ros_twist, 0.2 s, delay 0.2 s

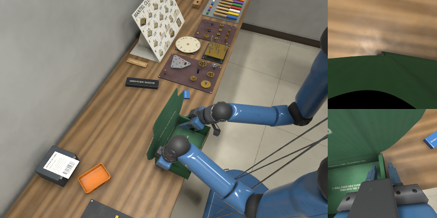R 471 -117 855, 61 -6 -79, -9 -100 0, 34. L 504 103 846, 30 -3 -95, -10 -100 0, 13. Base. Camera 351 491 1806, 20 -55 -81, -93 -36 1

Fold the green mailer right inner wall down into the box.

right_twist: {linear: {x: 0.000, y: 0.000, z: 0.000}, angular: {x: 0.00, y: 0.00, z: 0.00}}
right_gripper: {position: 0.034}
left_twist: {linear: {x: 0.000, y: 0.000, z: 0.000}, angular: {x: 0.00, y: 0.00, z: 0.00}}
left_gripper: {position: 0.000}
cmd_vel: {linear: {x: 0.000, y: -0.001}, angular: {z: 0.00}}
